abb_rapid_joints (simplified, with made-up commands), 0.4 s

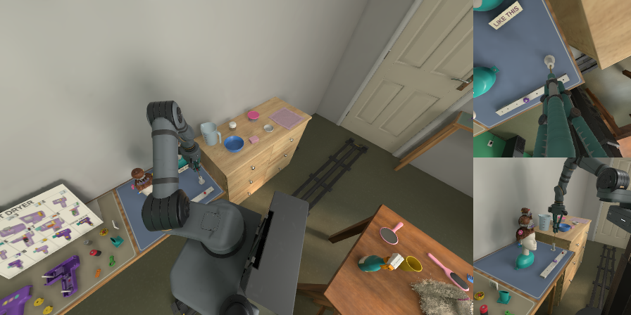R joints -11 71 56 99 -7 28 -53, 408 -304 168, 0 0 -100, -25 -97 0, 13. Torso joints 913. Base. Camera -31 100 980, 24 -57 -79, -92 -39 0
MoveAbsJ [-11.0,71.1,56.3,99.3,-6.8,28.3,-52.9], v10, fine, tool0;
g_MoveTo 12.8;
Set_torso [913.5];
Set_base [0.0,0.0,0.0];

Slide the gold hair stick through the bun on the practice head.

MoveAbsJ [8.5,58.3,57.1,89.1,7.3,61.4,-88.7], v200, fine, tool0;
g_MoveTo 0.2;
